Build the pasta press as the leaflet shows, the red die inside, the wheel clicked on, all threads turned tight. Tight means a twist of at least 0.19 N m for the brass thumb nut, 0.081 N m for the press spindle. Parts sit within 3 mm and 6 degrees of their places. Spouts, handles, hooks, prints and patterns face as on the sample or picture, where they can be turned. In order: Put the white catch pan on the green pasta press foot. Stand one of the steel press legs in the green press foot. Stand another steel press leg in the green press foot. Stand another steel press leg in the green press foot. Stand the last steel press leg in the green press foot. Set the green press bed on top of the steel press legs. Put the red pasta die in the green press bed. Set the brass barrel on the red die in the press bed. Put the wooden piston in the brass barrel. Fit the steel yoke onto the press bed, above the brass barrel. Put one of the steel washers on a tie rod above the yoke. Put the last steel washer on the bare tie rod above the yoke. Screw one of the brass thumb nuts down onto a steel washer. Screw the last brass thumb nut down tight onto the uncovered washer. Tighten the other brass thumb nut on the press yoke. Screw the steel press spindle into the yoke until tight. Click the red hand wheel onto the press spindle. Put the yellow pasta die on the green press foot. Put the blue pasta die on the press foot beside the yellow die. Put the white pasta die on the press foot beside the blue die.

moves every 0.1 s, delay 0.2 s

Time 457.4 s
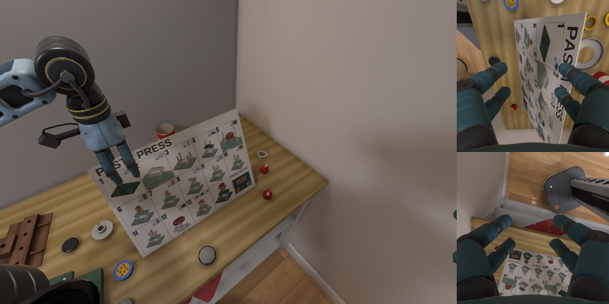C546 R577561271500600500437500422049t519467631i519533631m481532631r481467631e626540224 L442586325500600500446500584062t519539631i519461631m481461631r481539631e384551280 E517546

hold
hold
hold
hold
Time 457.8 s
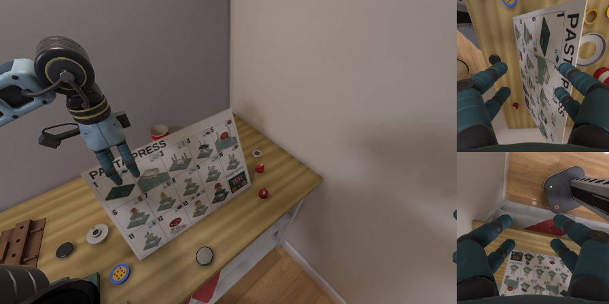C546 R577561271500600500437500422049t519467631i519533631m481532631r481467631e626540224 L442586325500600500446500584062t519539631i519461631m481461631r481539631e383551280 E517546

L487495507501496499500
L474490515501492499500
L459490523502485498500
L451493528503481497500
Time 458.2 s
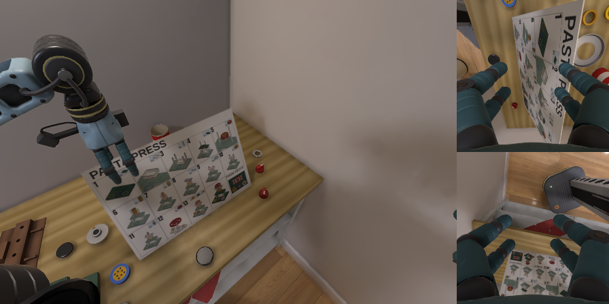C546 R577561271500600500437500422049t519467631i519533631m481532631r481467631e626540224 L439585327500600500443500582062t519539631i519461631m481461631r481539631e383552279 E517546

L445497531503477497500
L444499532504476498500
L444499532504476498500
L445501532505476498500
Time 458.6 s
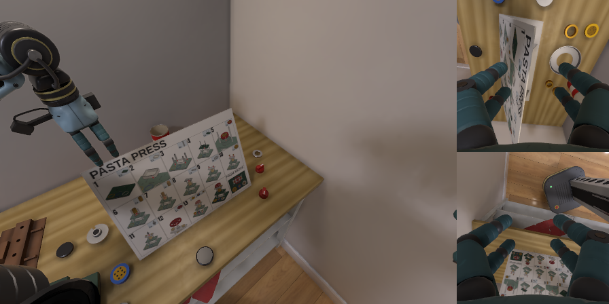C546 R577561271500600500437500422049t519467631i519533631m481532631r481467631e626540224 L422584338504600503424501565063t519539631i519461631m481461631r481539631e381553274 E517546

L446506532505476499500
L448513532505476499500
L453524530505476500500
L459535528505476500500
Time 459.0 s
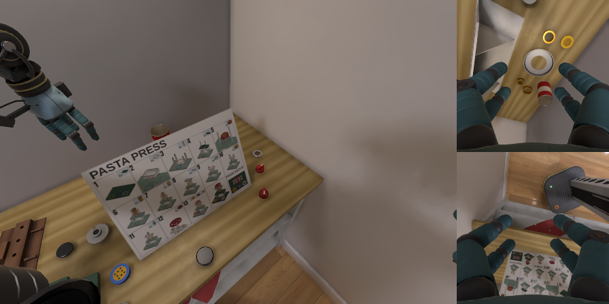C546 R577561271500600500437500422049t519467631i519533631m481532631r481467631e626540224 L403585350505599509409501542063t519539631i519461631m481461631r481539631e381553274 E517546

L469546524505476500500
L476553520506476500500
L483557517506476501500
L486560515506476501500
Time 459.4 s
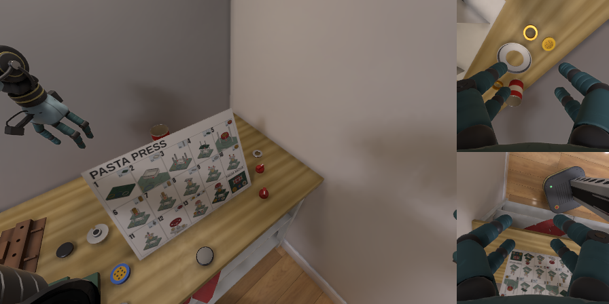C546 R577561271500600500437500422049t519467631i519533631m481532631r481467631e626540224 L391600359503599515401501514063t519539631i519461631m481461631r481539631e382553275 E517546

L489561514506476501500
L490561514506476501500
L490561514506476501500
L489561514506476502500
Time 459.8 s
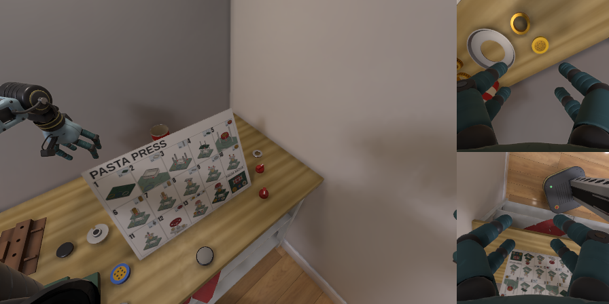C546 R577561271500600500437500422049t519467631i519533631m481532631r481467631e626540224 L386621365497598521401500486063t519539631i519461631m481461631r481539631e383555278 E517546

L489561513505476502500
L490559513505477502500e516512529
L492552512504481502500e519512530
L493542510504486502500
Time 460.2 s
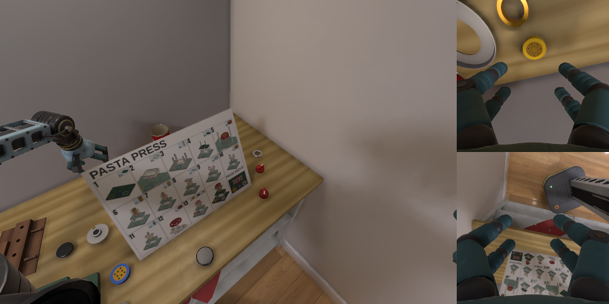C546 R577561271500600500437500422049t519467631i519533631m481532631r481467631e626540224 L382642370489597523409500458063t519539631i519461631m481461631r481539631e387559286 E517546

L496526506
L499513502502496501500
hold
hold
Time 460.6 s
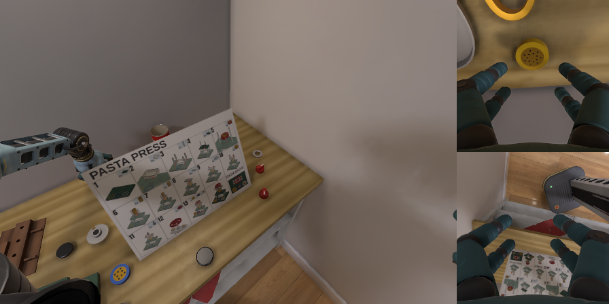C546 R577561271500600500437500422049t519467631i519533631m481532631r481467631e626540223 L379654372484596525415500447063t519539631i519461631m481461631r481539631e391562292 E517546

hold
hold
hold
L500499500
L500499501
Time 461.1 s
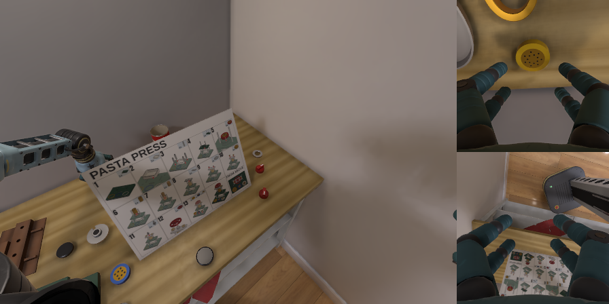C546 R577561271500600500437500422049t519467631i519533631m481532631r481467631e626540223 L380654373484595525415500447063t519539631i519461631m481461631r481539631e392562293 E517546

hold
L501499500
hold
hold
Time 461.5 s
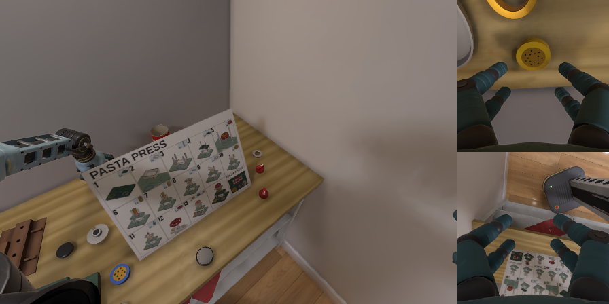C546 R577561271500600500437500422049t519467631i519533631m481532631r481467631e626540223 L380654373484595525415500447063t519539631i519461631m481461631r481539631e392562293 E517546

L501502498
L500506497
L499514499
L497520502
L497519504
L498514503
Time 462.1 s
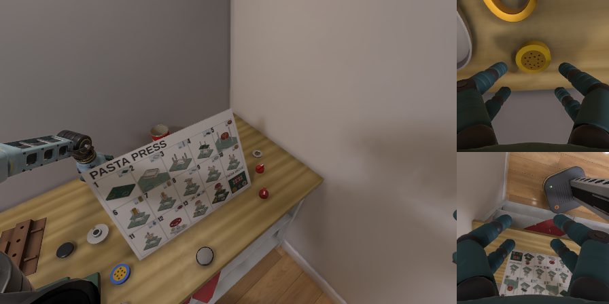C546 R577561271500600500437500422049t519467631i519533631m481532631r481467631e626540224 L379657373484595525415500447063t519539631i519461631m481461631r481539631e394564295 E517546

L499507501
hold
hold
Lt500494500i500506500m500506500r500494500
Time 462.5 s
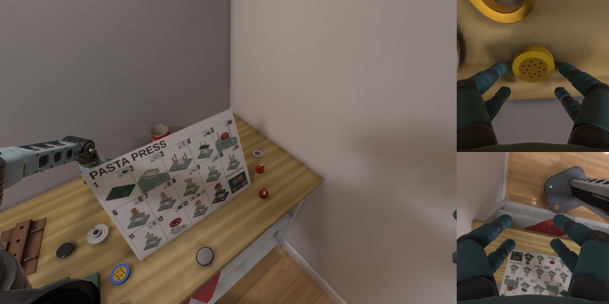C546 R577561271500600500437500422049t519467631i519533631m481532631r481467631e626540223 L379662374484596525415500447063t519539631i519461631m481461631r481539631e396567297 E517546

Lt500497500i500505500m500505500r500495500
Lt500486497i500521496m500521496r500479496
Lt500495500i500505500m500505500r500495500
Lt500499500m500502500r500499500
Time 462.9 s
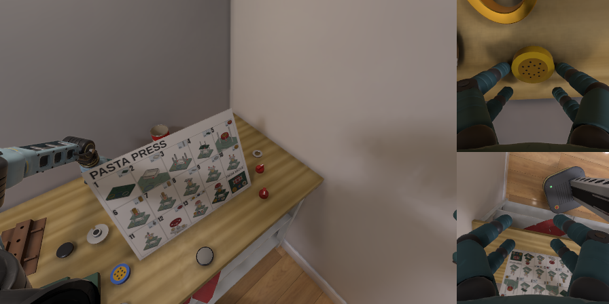C546 R577561271500600500437500422049t519467631i519533631m481532631r481467631e626540223 L379662375484595525415500447049t519533631i519468631m481469631r481531631e396567297 E517546

Lt500486497i500521495m500515496r500485496
Lt500474492i500539485m500534486r500466486
Lt500468488i500547476m500540478r500459478
Lt500474492i500541482m500521489r500478489
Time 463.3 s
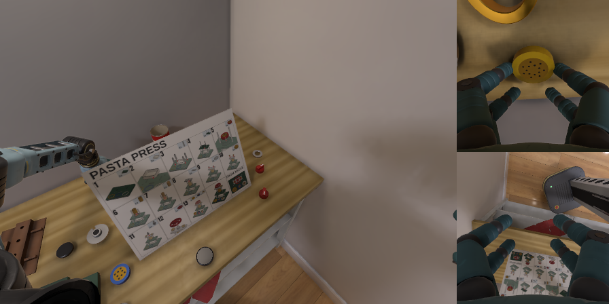C546 R577561271500600500437500422049t519467631i519533631m481532631r481467631e626540223 L379662375484595525415500447045t519531630i519470631m481487627r481513627e396567297 E517546

Lt500481495i500533488m500504499r500496499
Lt500487498i500523493m500495503r500505503
Lt500492499i500517496m500490504r500510504
Lt500494500i500512498m500487505r500513505
Lt500496500i500509498m500487504r500513504
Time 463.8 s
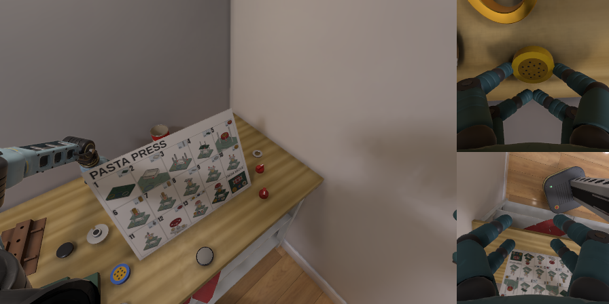C546 R577561271500600500437500422049t519467631i519533631m481532631r481467631e626540223 L379662375484595525415500447046t519531630i519469631m481491626r481509626e396567297 E517546

L501498499t500497500i500506499m500489503r500512503
L501491499t500495499i500508498m500495501r500505501
L500482499500502500500t500491498i500513497m500503499r500497499
L500470499500506500500t500486497i500521495m500512496r500487496
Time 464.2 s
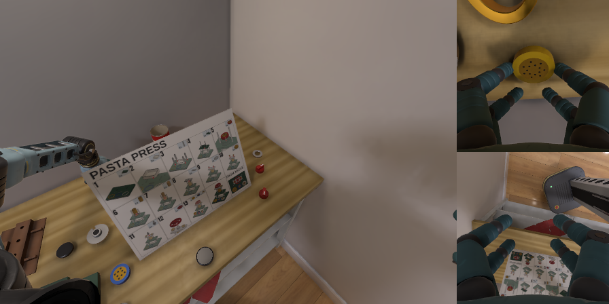C546 R577561271500600500437500422049t519467631i519533631m481532631r481467631e626540223 L379661375484595525415500447047t519532631i519469631m481478630r481523630e396567297 E517546

L500461499500512500500t500483496i500526492m500517494r500483494
L500453498500517499500t500485497i500525493m500512496r500489496
L500449498500520499500t500484497m500505499r500495499
L500446499500520500500t500488498i500519496m500495502r500505502
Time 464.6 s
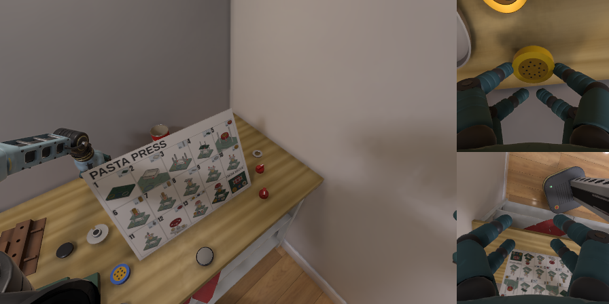C546 R577561271501600500437500422049t519467631i519533631m481532631r481467631e626540223 L378650375487595527410500457045t519531630i519470631m481492625r481509625e391561292 E517546

L501448499500518500500t500491499i500515497m500491504r500509504
L501463499500512500500t500493500i500512498m500489504r500511504
L501481499t500494500i500510499m500490503r500509503
L500494499500502500500t500495500i500508499m500492502r500507502
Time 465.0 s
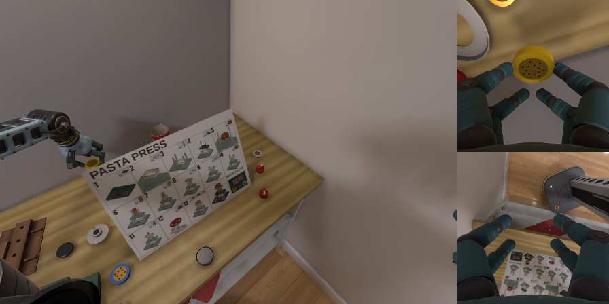C546 R577561271501600500437500422049t519467631i519533631m481532631r481467631e626540224 L379633375493595529403500477046t519531631i519469631m481485628r481515628e386557285 E517546

Li500507499m500494501r500506501
Lr500503500
Lt500492498i500513497m500503499r500498499
Lt500490498i500517496m500507498r500493498 B498497506
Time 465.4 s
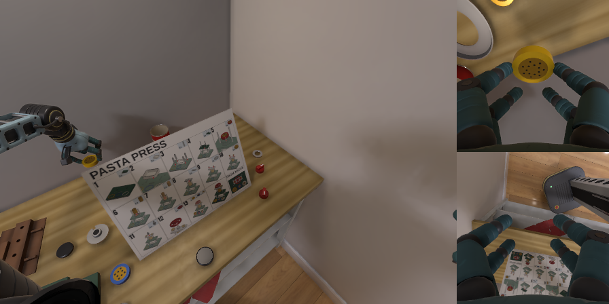C546 R577561271500600500437500422049t519467631i519533631m481532631r481467631e626540223 L379632375494595529402500479047t519532632i519469631m481477630r481522630e386557285 E517546

Lt500488497i500519495m500510497r500491497 B495493518
Lt500489498i500518496m500507498r500493498 B492488532
Lt500490499i500516497m500502500r500499500 B490483544
Lt500493499i500513498m500496502r500504502 B487478554
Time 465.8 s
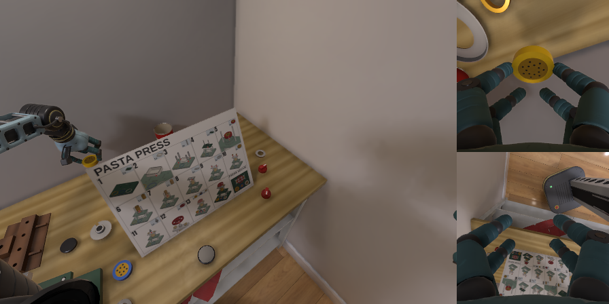C546 R577561271501600500437500422049t519467631i519533631m481532631r481467631e626540222 L379632374494596529402500479046t519531631i519469631m481485628r481515628e386557284 E517546

L502498498t500494499i500510498m500493502r500507502 B485474564
Lt500495500i500509499m500493502r500507502 B483472571
Lt500496499i500508499m500494501r500506501 B482470576
B482469578
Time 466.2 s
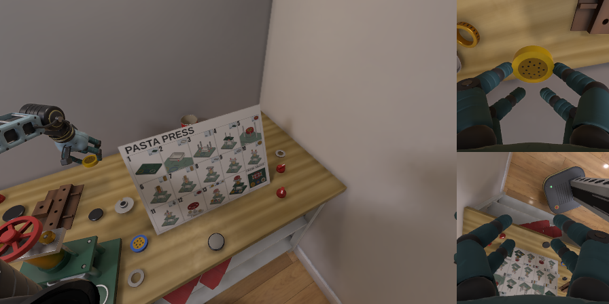C546 R577561271500600500437500422049t519467631i519533631m481532631r481467631e626540223 L379631374494595529402500479047t519531631i519469631m481480630r481520630e386557285 E517546

Lt500493499i500512498m500501500r500499500 B482468578
Lt500490498i500516496m500507498r500493498 B482469576
Lt500486497i500522494m500513496r500487496 B483471572
Lm500510497r500490497 B485474565
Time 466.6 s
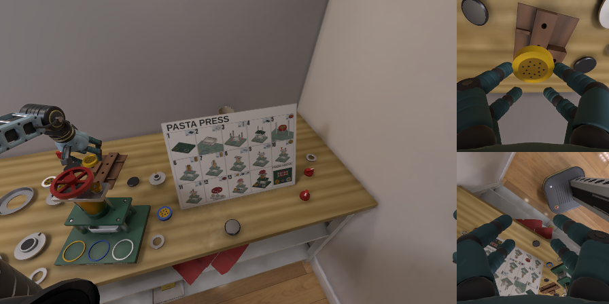C546 R577561271501600500437500422049t519467631i519533631m481532631r481467631e626540224 L379632375494595529402500479046t519531631i519469631m481479630r481521630e386557285 E517546

Lt500489498i500518496m500503499r500497499 B487478556
Lt500492499i500514497m500495502r500504502 B489482546
Lt500493499i500511498m500492502r500508502 B491487534
Lt500495499i500509498m500492502r500508502 B495492521
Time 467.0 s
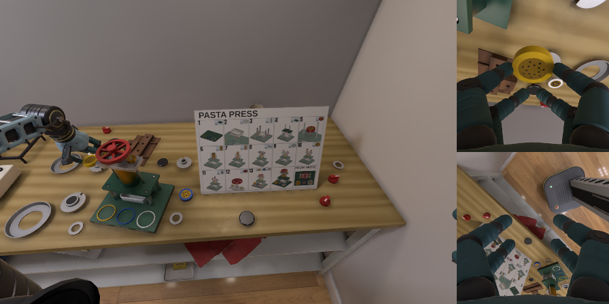C546 R577561271500600500437500422049t519467631i519533631m481532631r481467631e626540224 L379631375494595529402500479046t519531631i519469631m481487628r481513628e386557286 E517546

Li500508499m500493502r500507502
Lt500495500i500508499
Lt500492499i500513498m500502500r500498500
Lt500488498i500519495m500509497r500491497
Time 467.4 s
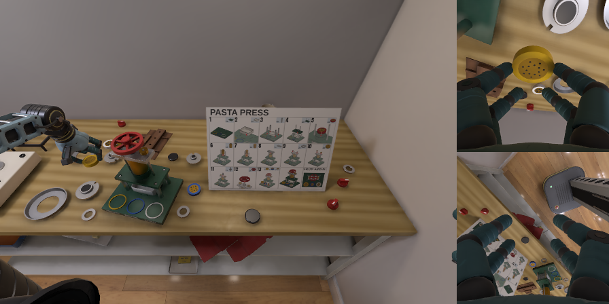C546 R577561271500600500437500422049t519467631i519533631m481532631r481467631e626540224 L379631375494595529402500479047t519532631i519469631m481478630r481522630e386557286 E517546

hold
Lt500490498i500516496m500504498r500496498
Lt500492499i500513498m500497501r500503501
Lt500494499i500510498m500494502r500506502
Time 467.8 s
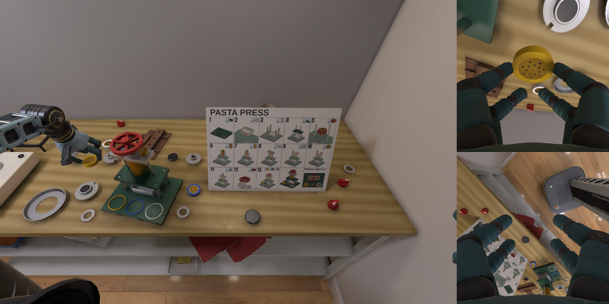C546 R577561271501600500437500422049t519467631i519533631m481532631r481467631e626540223 L379632375494595529402500479046t519531631i519469631m481486628r481514628e386557285 E517546

Lt500495499i500509498m500493502r500507502
Li500508499m500494502r500506502
hold
Lt500491499i500514497m500503499r500497499
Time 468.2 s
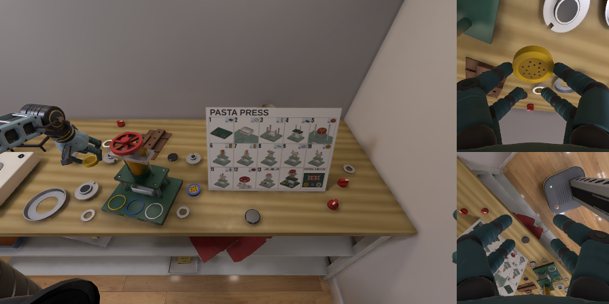C546 R577561271500600500437500422049t519467631i519533631m481532631r481467631e626540223 L379632375494596529402500479047t519532631i519469631m481479630r481521630e386557285 E517546

Lt500489498i500518495m500508497r500492497
L501489499500501500500t500489498i500519495m500509497r500491497
L501473499500502500500t500490498i500517496m500504499r500496499
L501454499500503500500t500491499i500514498m500499501r500501501
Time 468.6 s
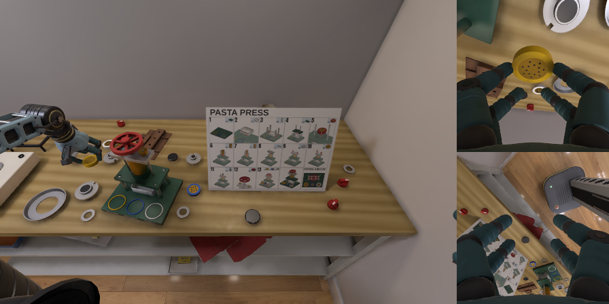C546 R577561271501600500437500422049t519467631i519533631m481532631r481467631e626540223 L379631375494596529402500479046t519531631i519469631m481484628r481516628e386557285 E517546

L500441498500505500500t500493499i500511498m500495502r500505502
L500434498500506500500t500495500i500510499m500493502r500507502
L500431498500507500500i500508498m500493501r500506501
L502431497500507500500t500496500i500507499r500505501
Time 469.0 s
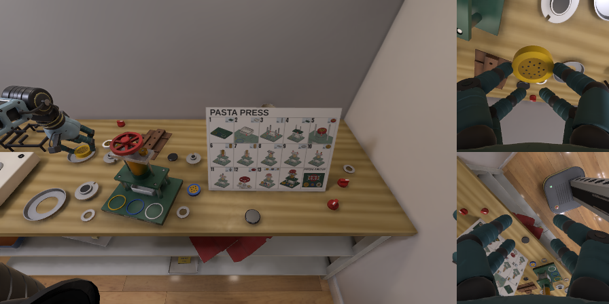C546 R577561271501600500437500422049t519467631i519533631m481532631r481467631e626540224 L379613375495595529401500484047t519531631i519469631m481481630r481519629e384555282 E517546

L505431494500507500500t500495499i500508498
L513437486500507500500t500492498i500513497m500504499r500497499
L523444476500506500500t500489498i500517496m500509498r500492498
L533458465499507500500t500487497i500520495m500511497r500489497
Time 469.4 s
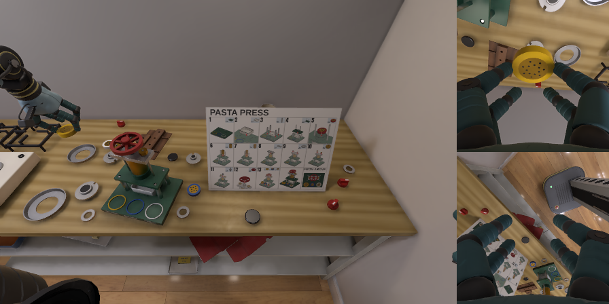C546 R577561271501600500437500422049t519467631i519533631m481532631r481467631e626540223 L380590373498595530400500492046t519532631i519469631m481478630r481522630e384552281 E517546

L540474457499507500500i500519496m500507498r500493498
L544494453499507500500t500490498i500516497m500501500r500499500
Re500500500 L544512453499507500500t500493499i500513498m500495502r500505502e490510465
L538531460499507499500t500495499i500511498m500492502r500507502
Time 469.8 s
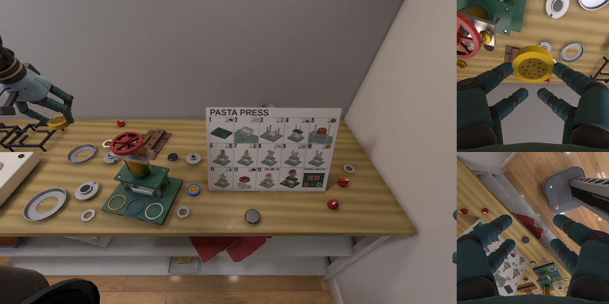C546 R577561271501600500437500422049t519467631i519533631m481532631r481467631e626540224 L392580360500595530400500500046t519531631i519469631m481487628r481514628e381553272 E517546

L529547469499507499500t500496500i500509499m500492502r500507502
L519559480499507498500t500496500i500508499m500494501r500506501
L510565489499507499500i500509499
L504568495499507499500t500492498i500513497m500503499r500498499
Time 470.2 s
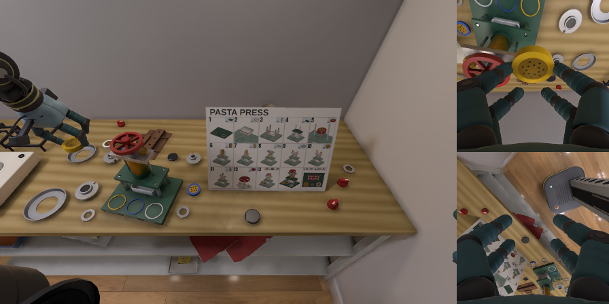C546 R577561271500600500437500422049t519467631i519533631m481532631r481467631e626540224 L403593349502595530400499508047t519532631i519469631m481479630r481521630e378555261 E517546

L501569497499507499500t500489498i500517496m500507498r500493498e500502497
L500569497500507499500t500488497i500519495m500509497r500491497e501503502
L500569498500507500500t500489498i500518496m500506498e501502507
L500568498500507500500t500490499i500516497m500501500r500499500e502501514
